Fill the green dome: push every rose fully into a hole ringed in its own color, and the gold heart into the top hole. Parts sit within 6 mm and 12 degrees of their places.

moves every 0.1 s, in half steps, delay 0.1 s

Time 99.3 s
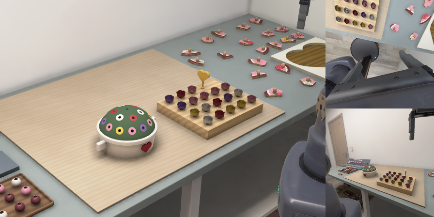C530 R608639632500600501531499595110e612564548

hold
B501502496
B503509485
B505518470
B508526456
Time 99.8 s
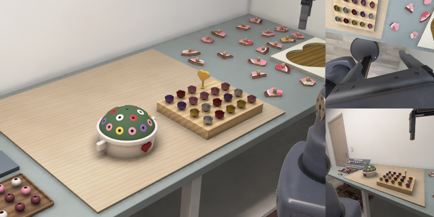C530 R610639631500600501534499594110e612564548

B511533444
B513538435
B514541430
B515542427
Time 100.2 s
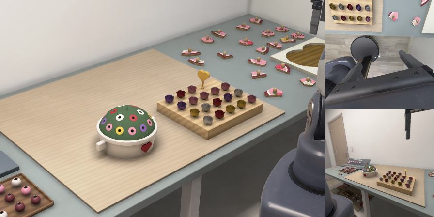C530 R617639622500600501548499588110e607564539

B514541428
B513539432
R500500500 B512535440
B510528451
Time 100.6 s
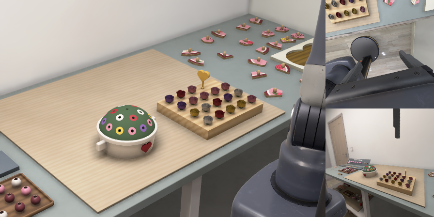C530 R627639605500600501567499574110e598564528

B507521463
B504513478
hold
hold
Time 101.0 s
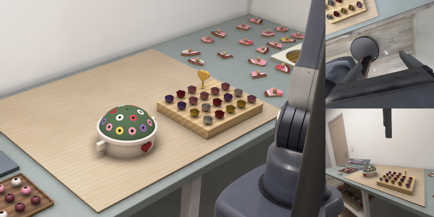C530 R629639599501600501574499568110e592564523

hold
hold
hold
R487504502500490504460
R471512505500480509460
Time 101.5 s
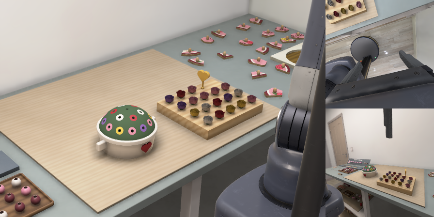C530 R629639599500600501574499568110e592564524

R449522509500472513460
R431532513501468515460
R416538515501466515460
R409542514501466515460
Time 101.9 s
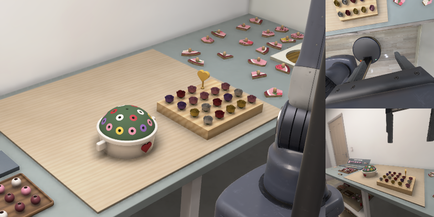C530 R619643601492600500559505580080e592564525

R408544515501466517500
R406544516501466517500
R406544516499466516500
R408544517501466515500
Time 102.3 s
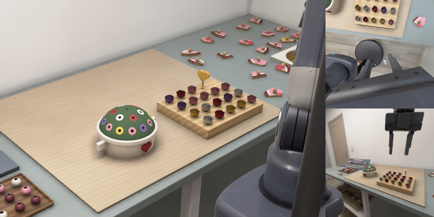C530 R599653605480598497535510593044e590565530

R408546515501466517500
R406546516500466518500
R408544515500466518500
R408544517501466517500
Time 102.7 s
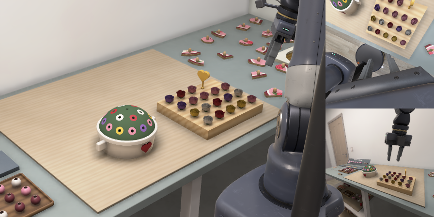C530 R581662608472596491512513598040e588568540

R408544517501466517500
R408546515501466517500
R409546514501468517500
R409546514501466517500
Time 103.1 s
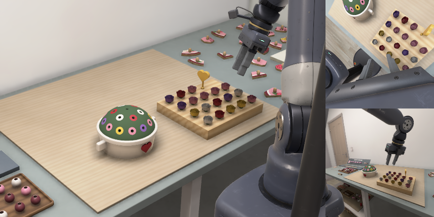C530 R558673613463591482481512597040e583574552

R408546517501466515500
R410546516501466515500
R414546514500466518500
R421544511500468518500
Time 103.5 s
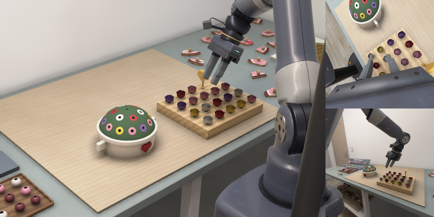C530 R541682616460587473459509591040e574583565

R434540509501468515500
R448534507501470515500
R467524505502476513500
R484516503502484508500
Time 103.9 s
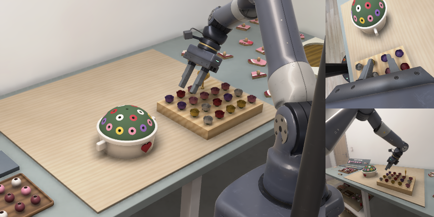C530 R523693619458582461435502576040e566595575

R496508500
hold
hold
hold
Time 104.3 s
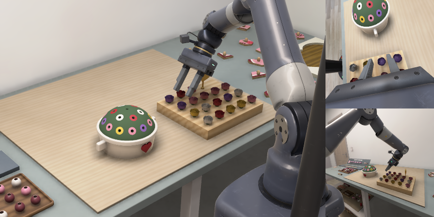C530 R521696619458580458429500571040e565598577

hold
hold
R503496496
hold
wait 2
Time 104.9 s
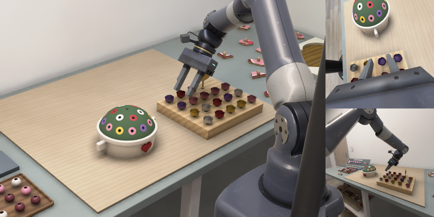C530 R521695619458581459430499571040e565598577

R499514498
R498530496
R496536495498500501500
R496534495
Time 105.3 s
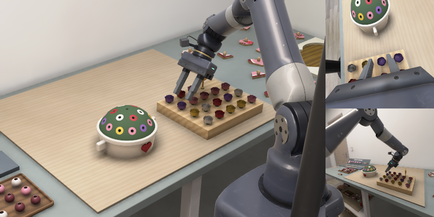C530 R521699619458580458429500571040e565600578

R498528496
R501524497
R502520499
R502514499
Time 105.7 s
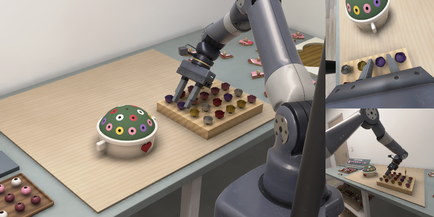C530 R521706619457580458430500571040e564603581

R501506497
hold
hold
R500498500500500500474
hold
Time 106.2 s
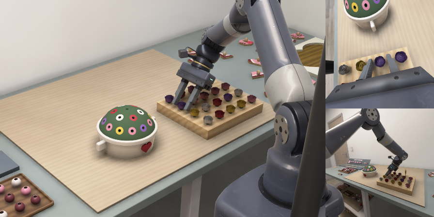C530 R521707619457580458430500571040e564604581

hold
R501498497
hold
hold
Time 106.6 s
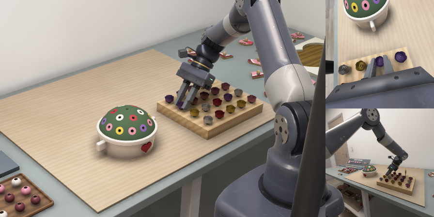C530 R520707619457580458430500571021e563605581

R502496499
R502484499501500502493
R501470497503500501504
R501452497502496499500
